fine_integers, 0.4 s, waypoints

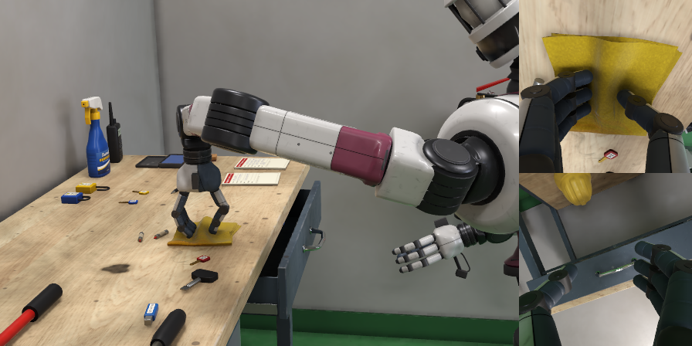R 526 -94 755, 59 72 -37, -66 69 29, 68, tips 0 -44 145, 23 42 147, 0 42 147, -23 42 147. L 636 400 919, 0 0 -100, -61 -79 0, 29, tips 0 23 145, 23 -23 146, 0 -24 146, -23 -25 146. Camera -675 1112 1451, 80 -53 -27, -56 -83 -4
52608,-9370,75545,-5757,19559,7756,6829,0,-4374,14497,2303,4223,14652,0,4224,14652,-2303,4226,14651,63598,39993,91931,29712,-10117,-29,2922,0,2325,14500,2303,-2340,14579,0,-2367,14578,-2303,-2463,14587

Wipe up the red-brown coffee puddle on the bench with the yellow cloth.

52678,-9346,75485,-5752,19570,7767,6894,0,-4416,14497,2303,4259,14653,0,4259,14653,-2303,4260,14653,63454,38339,91532,29712,-10139,1,3050,0,2344,14509,2303,-2538,14649,0,-2519,14631,-2303,-2657,14649
